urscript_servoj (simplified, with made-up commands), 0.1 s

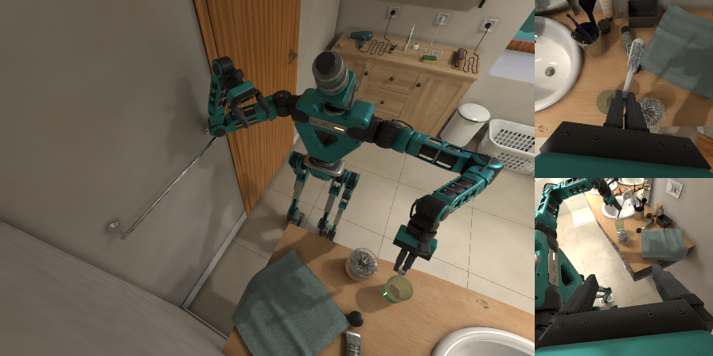R joints 71 47 4 121 -59 109 9, 295 -205 438, 27 77 -58, 95 -31 5, 94. L joints 118 76 -106 108 -99 72 22, 502 392 237, 54 4 -84, -14 -98 -13, 10. Torso joints 216. Camera 865 175 997, -51 -32 -80, -48 88 -5
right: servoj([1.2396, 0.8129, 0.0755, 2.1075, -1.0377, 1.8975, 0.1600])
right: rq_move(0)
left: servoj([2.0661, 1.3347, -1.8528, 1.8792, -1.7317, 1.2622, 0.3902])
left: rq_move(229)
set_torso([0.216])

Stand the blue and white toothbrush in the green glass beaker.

left: servoj([2.0498, 1.3848, -1.8393, 1.8572, -1.7735, 1.2001, 0.4660])
left: rq_move(255)
